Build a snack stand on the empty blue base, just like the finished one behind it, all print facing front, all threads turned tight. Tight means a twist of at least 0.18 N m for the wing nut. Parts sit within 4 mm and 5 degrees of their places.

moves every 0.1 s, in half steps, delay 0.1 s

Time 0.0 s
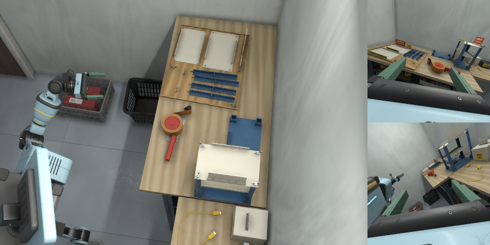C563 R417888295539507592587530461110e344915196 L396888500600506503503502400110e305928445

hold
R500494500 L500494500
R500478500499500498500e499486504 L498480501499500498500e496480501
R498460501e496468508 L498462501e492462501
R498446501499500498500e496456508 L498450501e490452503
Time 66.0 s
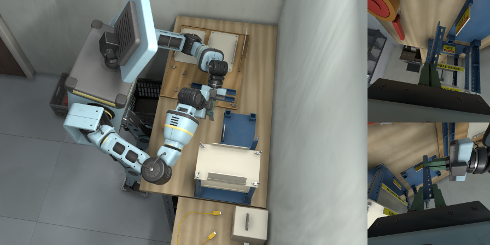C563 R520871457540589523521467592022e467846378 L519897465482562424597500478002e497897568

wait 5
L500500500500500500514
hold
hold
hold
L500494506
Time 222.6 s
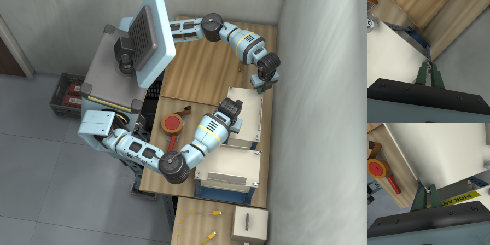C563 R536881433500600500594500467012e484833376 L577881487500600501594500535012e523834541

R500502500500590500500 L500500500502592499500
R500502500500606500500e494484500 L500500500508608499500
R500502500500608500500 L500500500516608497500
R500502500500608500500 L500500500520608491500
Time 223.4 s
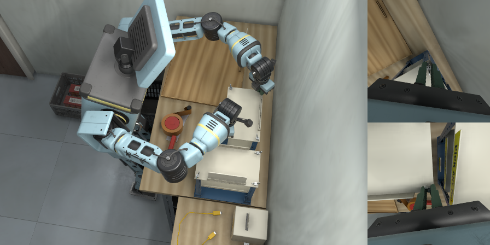C563 R536881433501600500492500400012e482829377 L577881487514599509555500417012e523833543

R499502503501606502500 L503500501502608487500
R499502503500604500500 L500500500501606491500
R499502503500602500500 L500500500501604497500
R501502502500602500500 L500500500502602499500
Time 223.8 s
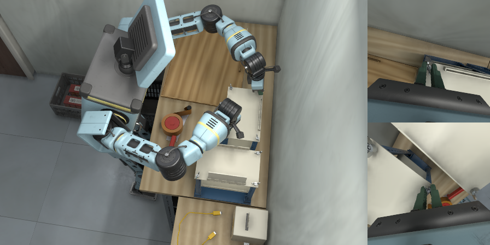C563 R536881433500600500423500436012e482825378 L577881487525597494478500402012e522835554

R501502502501600502500 L501500502502600499500
R501502502501570502500 L501500502505598503500
R501502502500532500500 L501500502513596506500
L500502500521596506500
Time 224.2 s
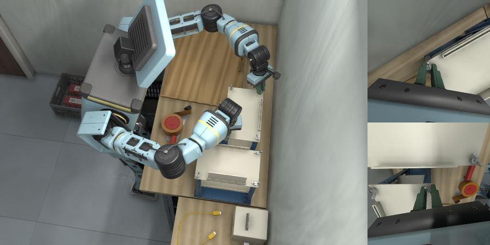C563 R536881433500600500400500495013e481823379 L577881487514597480418500443012e523839558

L500502500524598503500
L499502503525604500500
L499502503526606496500
L501502502521608493500
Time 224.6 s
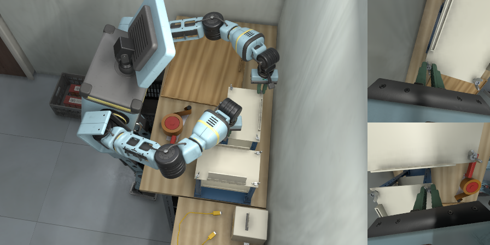C563 R536881433500600500400500499013e481822379 L577881487499600491401500514012e524839546

L501502502511610494500
L501502502503608497500
L503502501502608499500
L503502501502608499500
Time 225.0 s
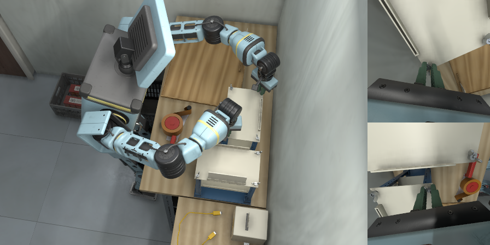C563 R536881433500600500400500499013e481822379 L577881487500600500442500581012e524839541

L501502502502608499500
L501502502502610499500
L501502502502610499500
L500502500500592500500
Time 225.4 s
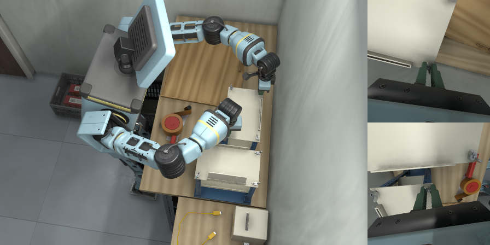C563 R536881433500600500400500499013e481822379 L577881487500600500519500598012e524839541

L502502499500550500500
L502502499500500500526
L500502500500446500500
L500500500500408500500e498490501
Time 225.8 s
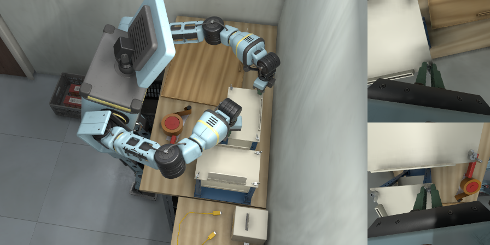C563 R536881433500600500400500499013e481822379 L577881487500600500555500584015e524840541

Re499494503 L500494500498394501500
L500490500498392501500
L503486501499394498500
L500484500498394501504
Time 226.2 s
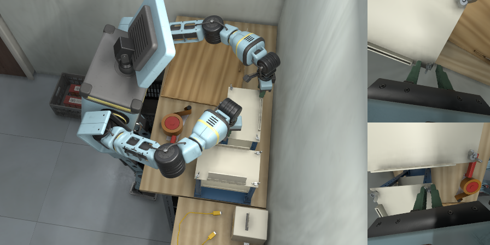C563 R536881433500600500400500499013e481822379 L577880487500600500484500599038e524838541

L500482500495394504500
L500484500492394507500
L500492500484394509500
L501498502478394509500
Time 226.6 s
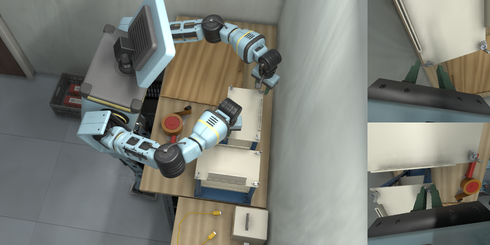C563 R536881433500600500400500499012e481822379 L577877487498600497419500558042e523836541

L501502502477396506500
L502502499477398501500
L502508499480402498500
L500516500486404496500e493496549
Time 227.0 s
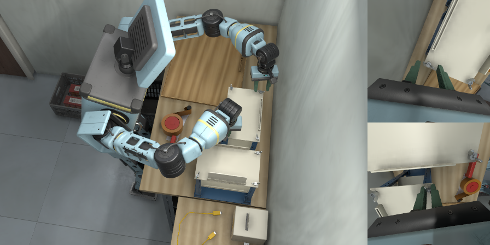C563 R536881433500600500400500499012e481822379 L577877487504598481401501484042e523838552

L500520500492404496500
L500518500496406499460
L502512499498436501460
L502506499500474500461
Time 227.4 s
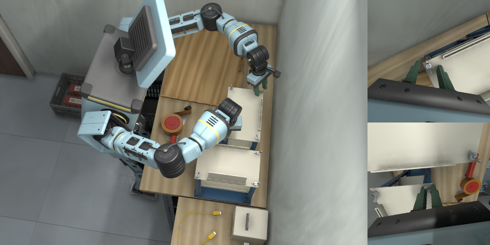C563 R536881433500600500400500499012e481822379 L577880487520597484436500423038e522837558

hold
hold
hold
hold
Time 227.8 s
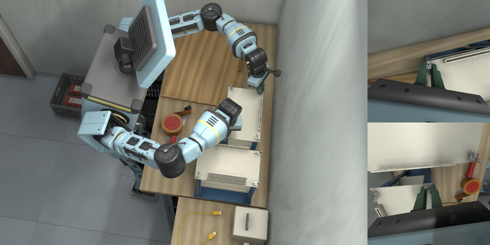C563 R536881433500600500400500499012e481822379 L578881487522597486445500417012e522836558

hold
R501502504502526499500 L500500500500540500500
R501502504502550499500 L498502501500580500500
R501502502500544500500 L499502503506596504500
R501502502500522500500 L501502502515596506500
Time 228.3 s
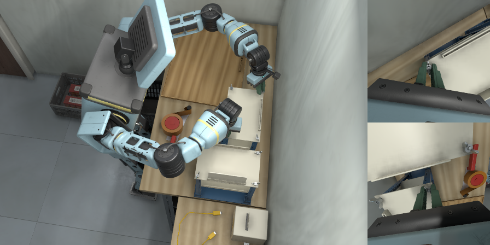C563 R536881433500600500402500520013e481821379 L577881487515597479418500443012e522838559

L500502500520596504500
L500502500523600501500
L501502502525606498500
L501502502525610494500
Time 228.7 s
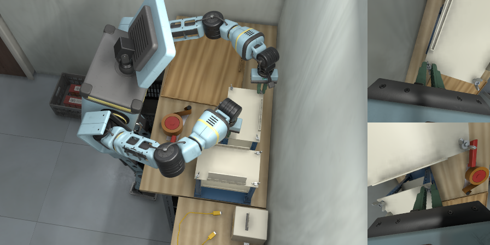C563 R536881433500600500403500524013e480821379 L577881487499599488401501513012e524839549

L501502502520612489500
L501502502510612492500
L501502504505612496500
L501502502502612499500
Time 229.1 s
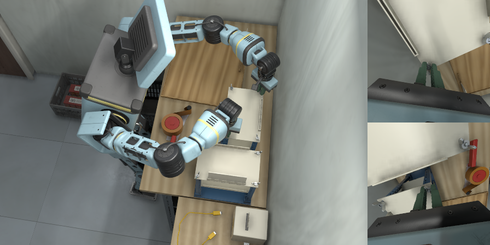C563 R536881433500600500403500524013e480821379 L577881487500600500443500582012e524838541

L503502501502612499500
L503502501502614499500
L501502502502608499500
L501502502502588499500
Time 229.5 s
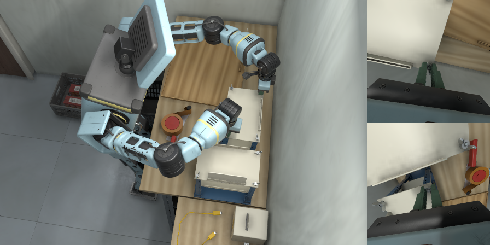C563 R536881433500600500403500524013e480821379 L577881487500600500523500597012e524839541

L501502502500572500500
L501502502500560500500
L501504502500538500500e501510502
L499504503500514500526
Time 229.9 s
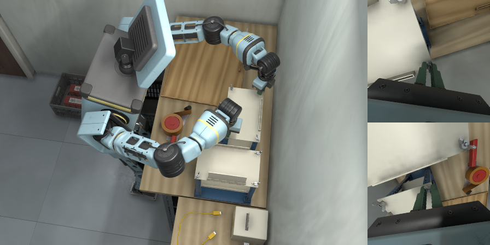C563 R536881433500600500403500524013e480821379 L577881487500600500567500574012e524839541

L499504503500472500500
L501502502500426500500
L503496501500400500500
L502494499498394501500
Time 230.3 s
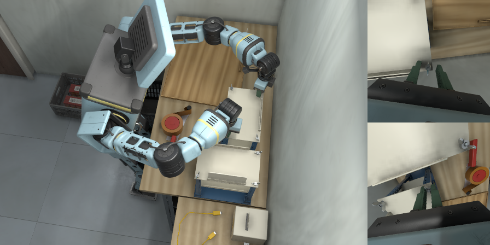C563 R536881433500600500403500524013e480821379 L577881488500600500539500592038e524841541

L500490500498392501500
L500484500498392501504
L500480500500394500500
L500482500500392500500
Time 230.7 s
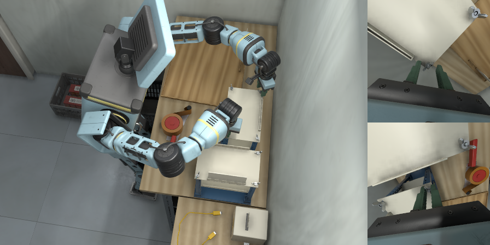C563 R536881433500600500403500524013e480821379 L577879487500600500461500592042e524839541

L500488500493392504500
L500496500484394509500
L501500502478394509500
L501502502477394506500
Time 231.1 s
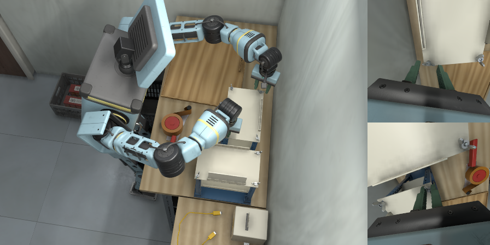C563 R536881433500600500403500524013e480821379 L577877487498600493407500536042e524838542

L500506500477396501500
L500512500476400497500
L502518499482402495500
L503520501491402499500
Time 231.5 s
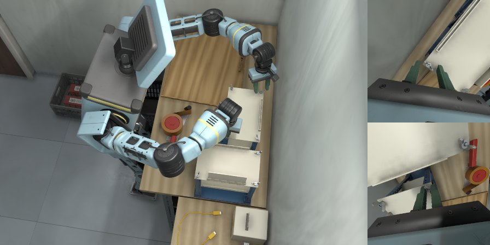C563 R536881433500600500403500524013e480821379 L577878487510597478408501461042e524842555

L500518500496418499460
L500508500498454501460
L501502502500486500461
hold
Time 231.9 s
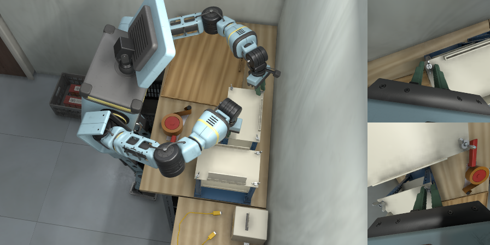C563 R536881433500600500403500524013e480821379 L577881487520597483436500423017e523843559

hold
hold
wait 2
R501502502500520500500 L501502502501528502500
R501502502500536500500 L501502502501554502500
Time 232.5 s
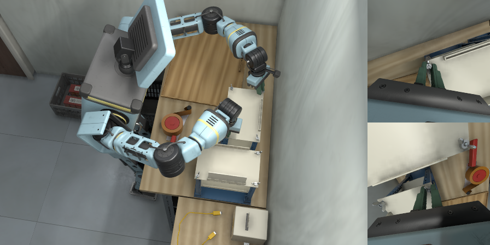C563 R536881433500600500403500524013e480821379 L577881487521596484437501423012e523842558

R501502502500530500500 L501502502508564506500
L501502502514560510500
L501502502511540509500
hold
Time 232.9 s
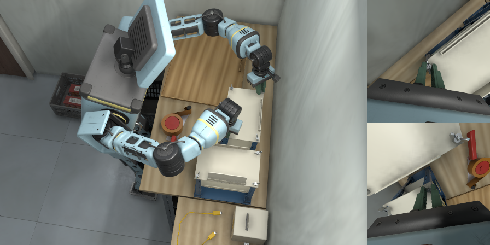C563 R536881433500600500408500539013e480820380 L577881487510598483412501453013e524843555

hold
hold
R501502502500504500517 L501500502501504502516
hold
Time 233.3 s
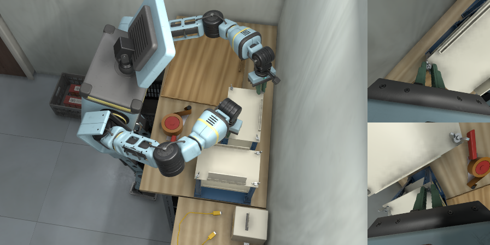C563 R536881433500600500408500539013e480820380 L577881487508598484409501459014e524843553

R501500502
L500500500
hold
hold
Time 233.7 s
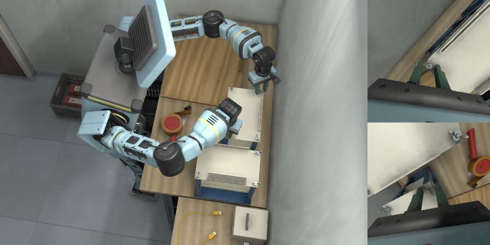C563 R536881433500600500409500541030e480820380 L577881488507599484408500460030e524842553

hold
R500486500 L500486500
R500470500500498500500 L498470501500496500500
R504454499500484500500 L490460501499480503500
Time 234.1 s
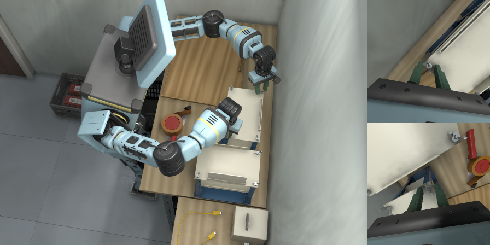C563 R536879433500600500409500541030e480819380 L577879487507599484408500460030e524842552

R510452497500466500500 L480464502499460504500
R518460498500442500500 L470476506500436506500
R522472497500422500500 L460490507501418508500
R524482496500412500500 L454500507499410509500e494486525
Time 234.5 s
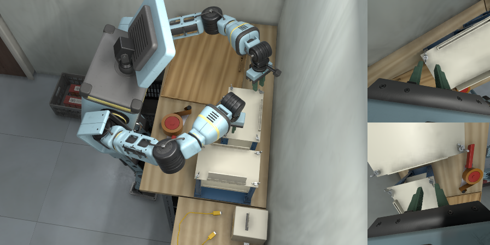C563 R539870433500600500400500509030e480817381 L572873488509599487429497430030e523838554

R526488496500408500500 L451500505499406509512e492484521
R526492496500406500500 L449502506499402511500e489466516
R528494495500404500500 L449502506499400511500e483448514
R528496495500402500500 L447502507497398511500e483452514
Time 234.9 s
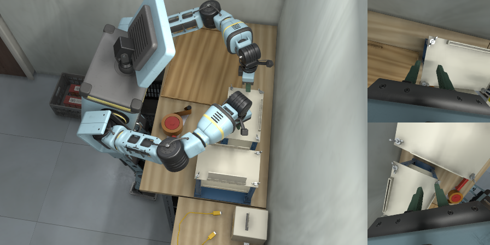C563 R544867432500600500417500444030e483821384 L562873490509599494492495400042e521833559

R528496495499402498500 L447500507497398511500
R528498495501402497500 L448502509499400511500
R528500495500398500500 L447502507499400511500
R530500494500398500512 L455502504499412511500
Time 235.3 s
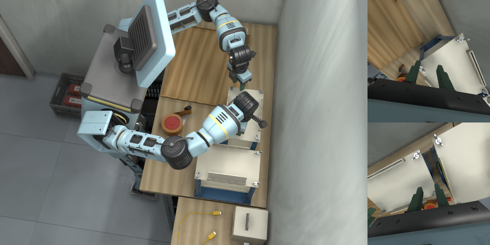C563 R550866431500600500477500403030e487824387 L550873491505600499563496422042e518826562

R530502496500396500500e513508525 L467502502501434508500
R530504496499396498500 L480502502499460504500
R528504495501396497500 L490500501499482503500
R526504496502398499500
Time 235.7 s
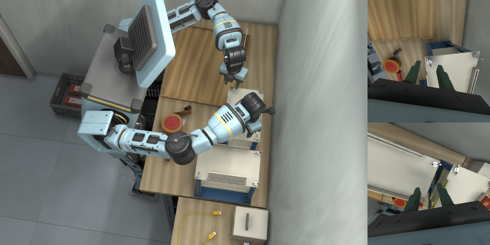C563 R557867430500600500551500414042e490827393 L544874492500600500590499455042e517824563

R523506494500398500500
R522508495499396498500
R520510496499396498500
R520512496500398500500
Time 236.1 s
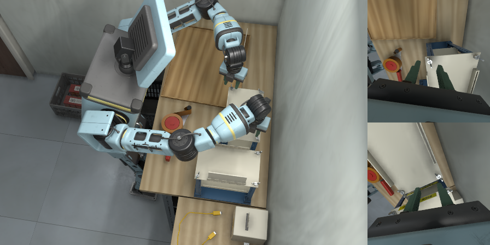C563 R562868429500600500597500474042e492830397 L543874492500600500590500456042e517824564

R526516496500400500500
R530520496499410498500
R531520498499430498500
R525512498500456500500
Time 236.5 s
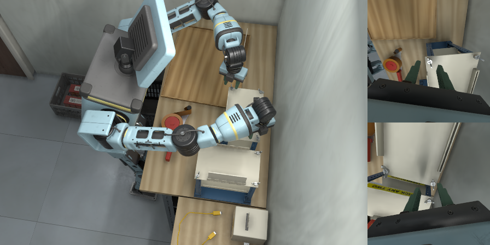C563 R567872428500600500591500541042e495833404 L544874492500600500590500456042e517824564

R512506498500480500500
hold
hold
hold
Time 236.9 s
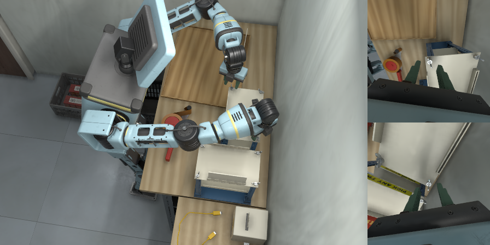C563 R569873428500600500584500554042e496834409 L543873492500600500590500456042e517824564

hold
hold
hold
R499506503500498500500 L502504499500472500500
R500514506 L504510501500444500500
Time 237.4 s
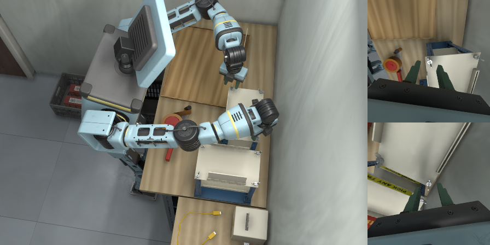C563 R569873428500600500584500554042e496834409 L544874492500600500591500458042e517824564

R500522506500498500500 L504518501500444500500
R501524504 L504524501500458500500
R500522500 L502526499500476500500
R500516500500500500460 L500524500500492500460
